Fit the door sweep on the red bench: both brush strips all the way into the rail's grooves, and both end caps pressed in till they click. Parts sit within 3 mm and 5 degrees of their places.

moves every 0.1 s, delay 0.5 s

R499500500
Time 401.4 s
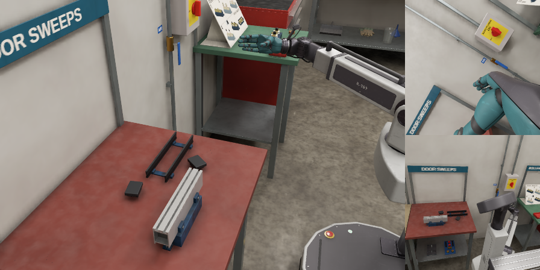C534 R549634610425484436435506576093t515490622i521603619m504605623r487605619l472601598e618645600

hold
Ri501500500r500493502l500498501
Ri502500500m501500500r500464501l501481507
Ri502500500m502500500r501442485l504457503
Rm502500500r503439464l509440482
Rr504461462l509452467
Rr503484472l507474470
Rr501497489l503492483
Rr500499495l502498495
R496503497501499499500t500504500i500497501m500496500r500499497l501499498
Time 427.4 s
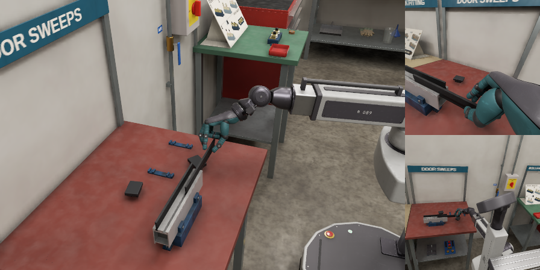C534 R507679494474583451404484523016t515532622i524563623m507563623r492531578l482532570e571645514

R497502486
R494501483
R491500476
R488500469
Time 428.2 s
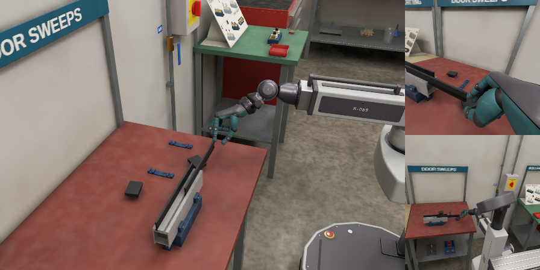C534 R514681504475584451404484523016t515532622i524563623m507563623r492531578l482532570e578646522

R489499472
R492499480
R494499486
R496500490
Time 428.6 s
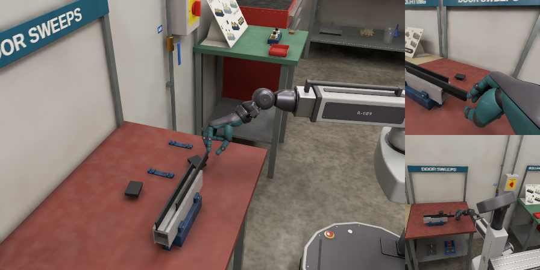C534 R508681489475584452404484523016t515532622i524563623m507563623r492531578l482532570e573646509

R498500496
hold
hold
R500500501
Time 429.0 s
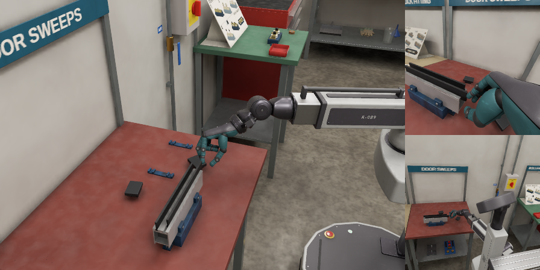C534 R503681476475584452404485523016t515532622i524563623m507563623r492531578l482532570e568646499

R500500502
R502498507
R504494513
R505483517
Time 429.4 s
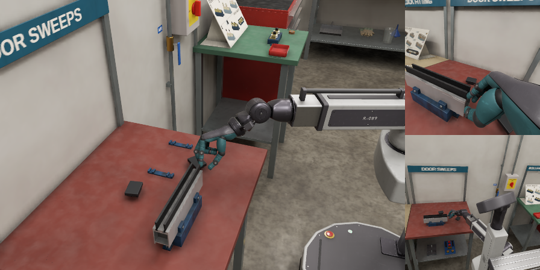C534 R502681473475584452404484523016t515532622i524563623m507563623r492531578l482532570e567646496

R506474518
R505476514
R502484509
R500492505
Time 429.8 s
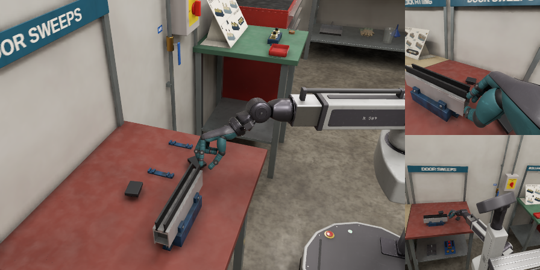C534 R503681473475584452404484523016t515532622i524563623m507563623r492531578l482532570e568646497

hold
hold
hold
Rt500495501i500506501m499497498
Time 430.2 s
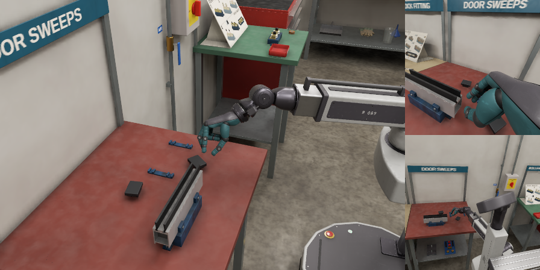C534 R505672480474584452404484523016t515532622i524563623m507563623r492531578l482532570e570639502

Rt500483503i498520501m498489493
Rt500472502i495532498m499480479
Rt500464499i495532495m500478470
Ri495522495m501486477
Rt500484497i496510496m501493487
Rm500497494
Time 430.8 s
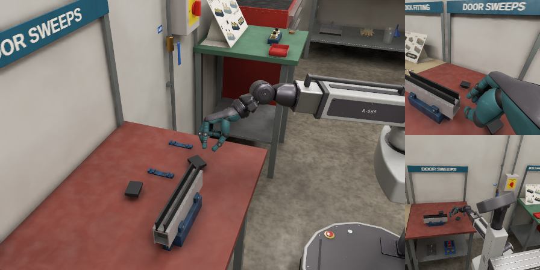C534 R505670481475584452404484523017t515532622i524564623m507563623r492531578l482532570e570637503

Rm500498495
R500500501501499500500t500501500i499499501
R499501503504498500500t501505500i500496502
R497504506507496500500t501509500i500493502
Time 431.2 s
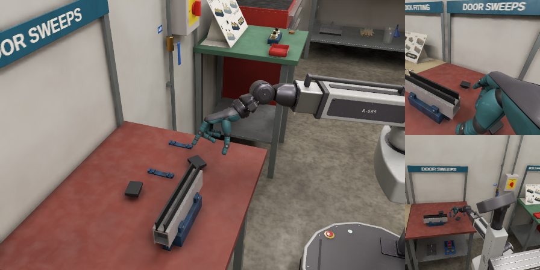C534 R505670481475584452404484523058t515496623i518600620m506539595r492531578l482532570e570637503

R495508509513493500500t500511500i500491502
R493512513519490501500t500511500i500491502
R492514515523488501500t500511500i500496501
R492515516525487501500t500510500i500496501
